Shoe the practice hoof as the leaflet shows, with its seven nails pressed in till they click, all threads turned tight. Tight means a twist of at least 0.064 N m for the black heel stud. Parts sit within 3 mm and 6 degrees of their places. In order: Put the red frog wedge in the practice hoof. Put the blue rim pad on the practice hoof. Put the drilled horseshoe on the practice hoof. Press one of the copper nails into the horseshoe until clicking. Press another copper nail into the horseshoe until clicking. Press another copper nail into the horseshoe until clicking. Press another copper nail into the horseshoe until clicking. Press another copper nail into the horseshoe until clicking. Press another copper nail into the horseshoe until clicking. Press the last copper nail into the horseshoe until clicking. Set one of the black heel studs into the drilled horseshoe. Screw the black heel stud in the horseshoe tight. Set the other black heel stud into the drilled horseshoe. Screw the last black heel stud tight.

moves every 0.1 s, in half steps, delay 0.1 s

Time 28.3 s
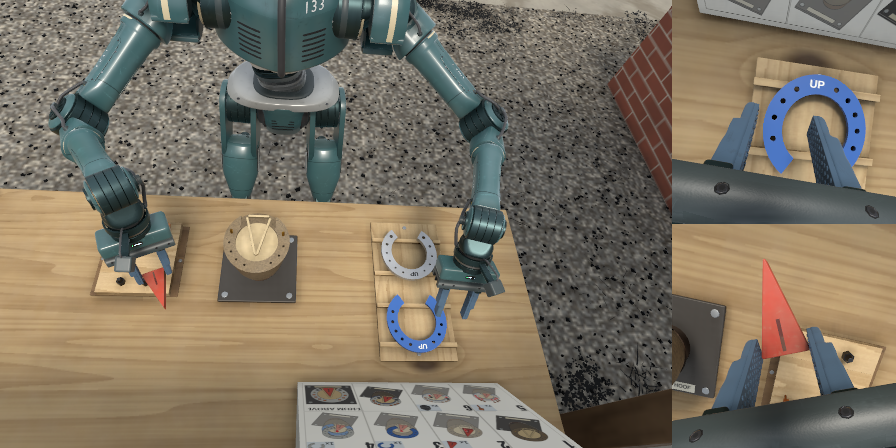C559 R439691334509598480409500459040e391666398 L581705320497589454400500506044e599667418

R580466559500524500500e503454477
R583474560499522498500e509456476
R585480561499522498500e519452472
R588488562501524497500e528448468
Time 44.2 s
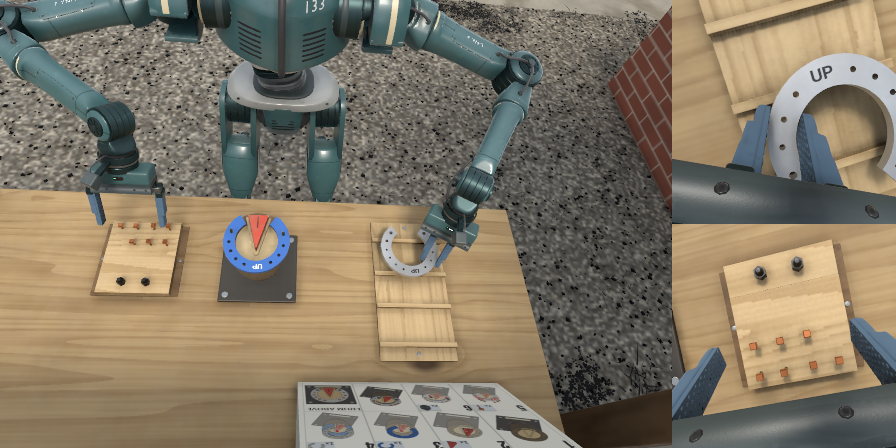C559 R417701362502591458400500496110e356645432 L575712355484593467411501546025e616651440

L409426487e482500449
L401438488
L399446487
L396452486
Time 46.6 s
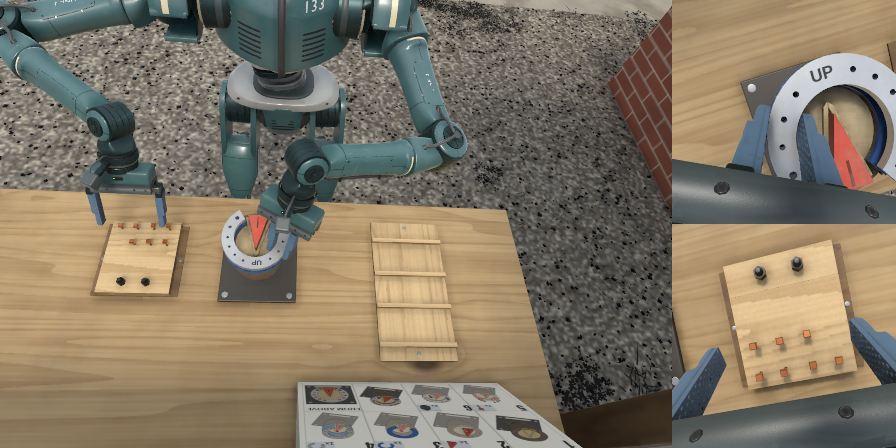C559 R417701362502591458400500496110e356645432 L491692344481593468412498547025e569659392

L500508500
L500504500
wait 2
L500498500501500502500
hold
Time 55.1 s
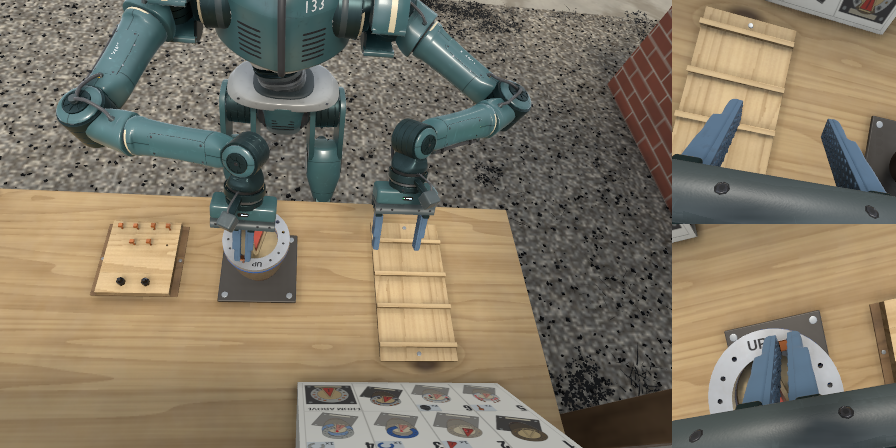C559 R476688340496592461400494497008e407649385 L549682345502585447400499496070e606653419

R498518501
R497520499
R497522499
R497520499
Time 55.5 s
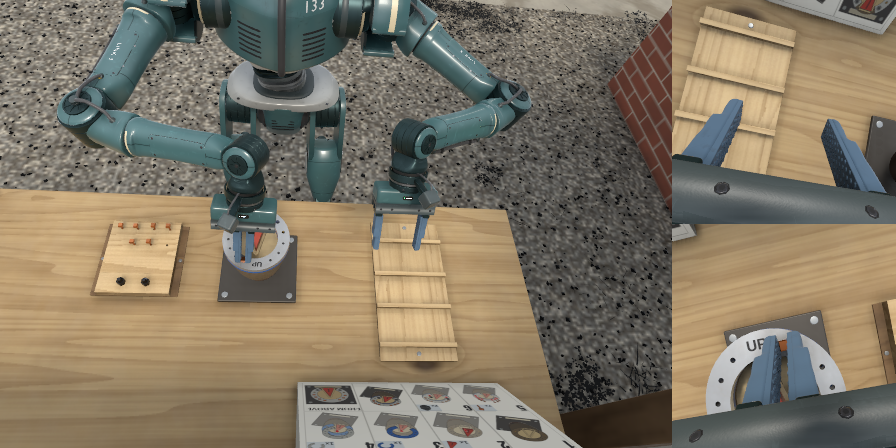C559 R476690340496592461400495497008e407650385 L549682345502585447400499496070e606654419

R497520499
R497522499
R499502498500500500500
R499502498503500501500
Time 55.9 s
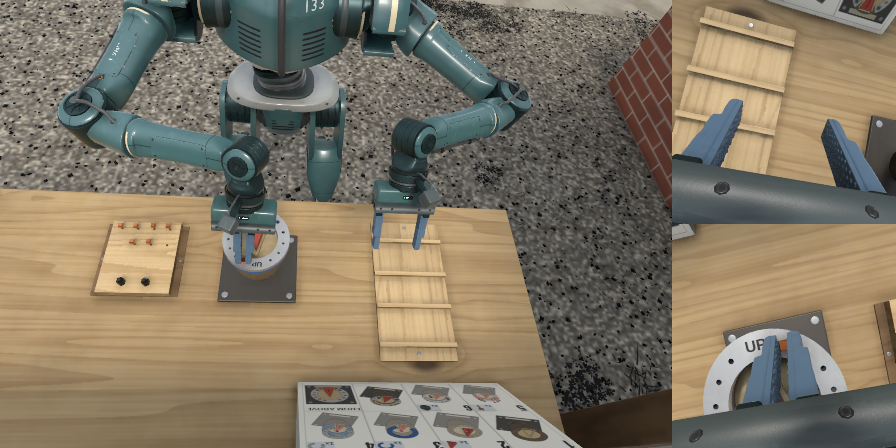C559 R476691340496591460400495498008e407650386 L548682346502585447400499496070e606654419

hold
hold
hold
hold
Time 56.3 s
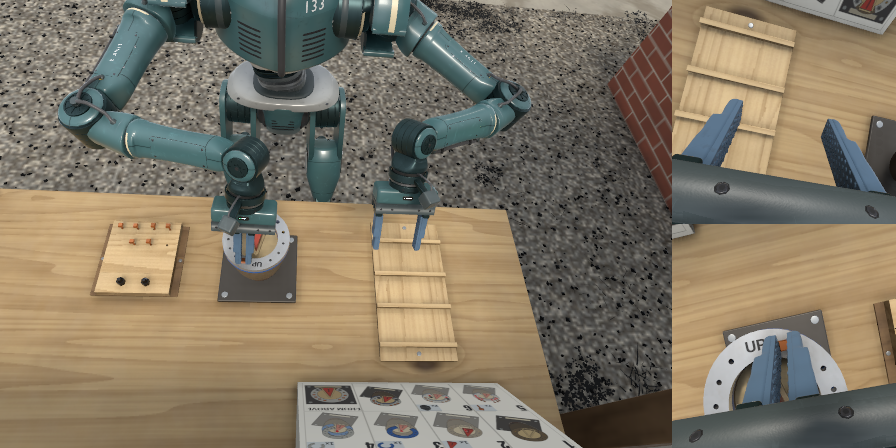C559 R476691340496592461400495497008e407650385 L549682345502585447400499496070e606654419

R497502499500500500510
R497502499501500502507
hold
hold
R501498502
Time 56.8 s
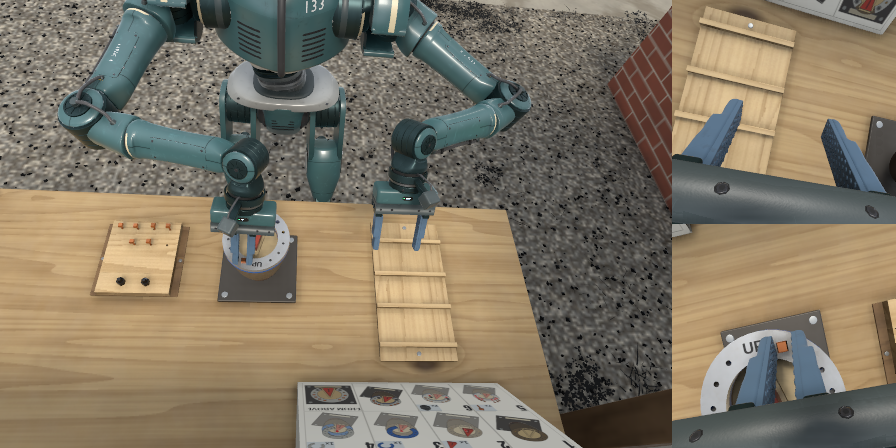C559 R475691340496592461400494497015e407650385 L548683345502585447400499496070e606654419

R499482503
R496462502500500500507
R474456511
R447466523499500498500
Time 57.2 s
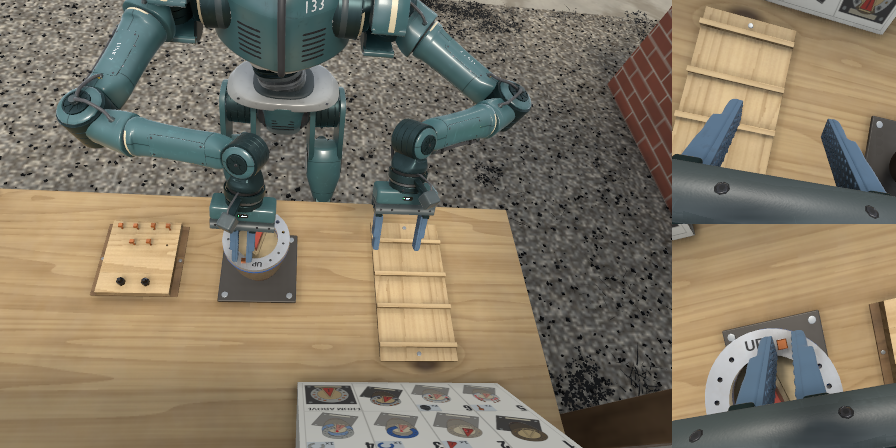C559 R475686340496592461400494497020e405647385 L549682345502585447400499496070e606653419

R418486533
R403508537500500496500
R398524542
R396534542499500498500
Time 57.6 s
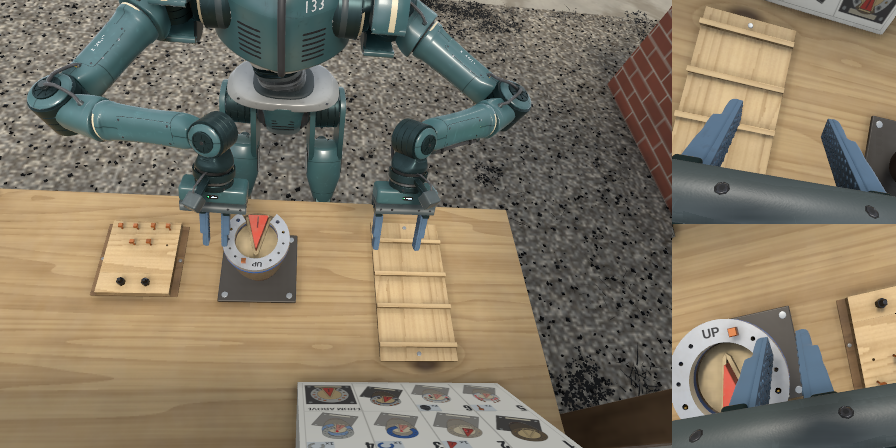C559 R458684347498592461400496497022e386649395 L548683345501585447400499496070e606654419

R400540541
R402548540499500498500
R407556538
R410564534499498498500
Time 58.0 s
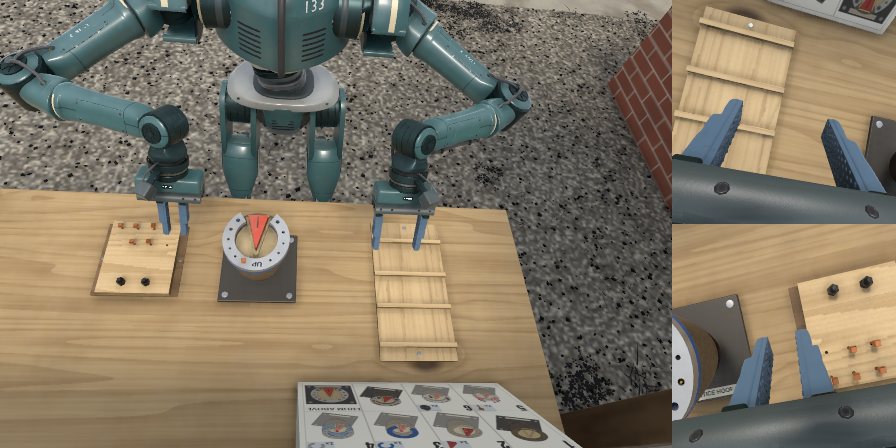C559 R437693355499591460400498497022e368651413 L549683345501585447400499496070e606654419

R422572531
R433578527499500498500
R455570517
R473556509
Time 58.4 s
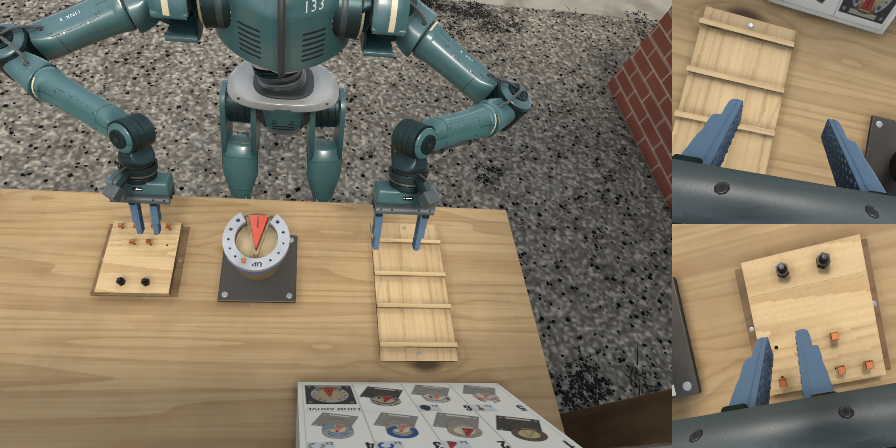C559 R422708361500591459400499497022e359651427 L548682345502585447400499496070e606654419

R491532504
R496514502
R500502500
hold
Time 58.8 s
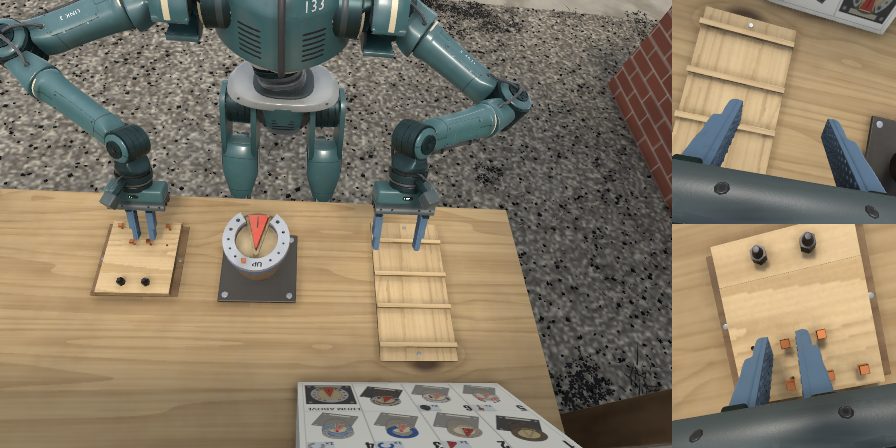C559 R419714362500591459400499497022e359652429 L549683345502585447400499496070e606654419

hold
R500508500
R500518500499500498500
R500524500
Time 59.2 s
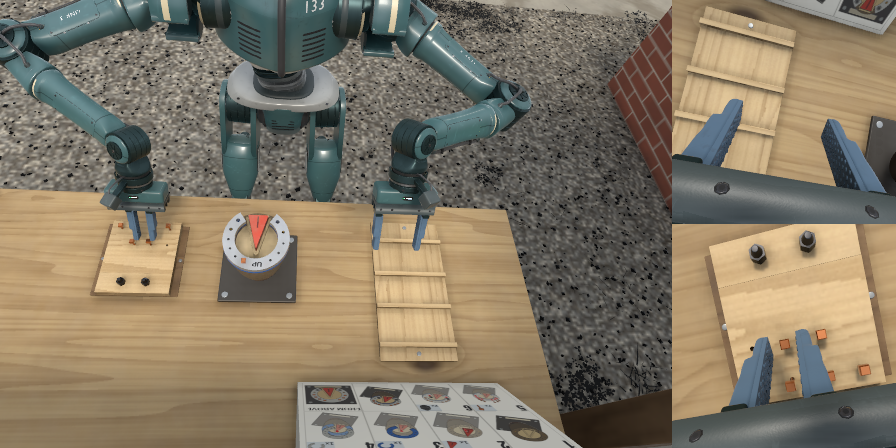C559 R420716362501591459400499497022e359652429 L549683345502585447400499496070e606654419

R500520500
R500512500
hold
hold
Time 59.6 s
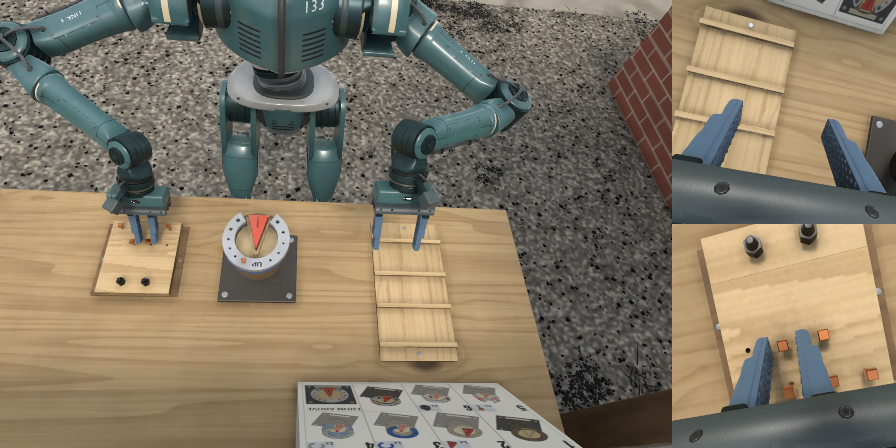C559 R419719362501591459400500497022e360653429 L548683345502585447400499496070e606654419

R500500500500498500478
hold
R500500500
hold
hold
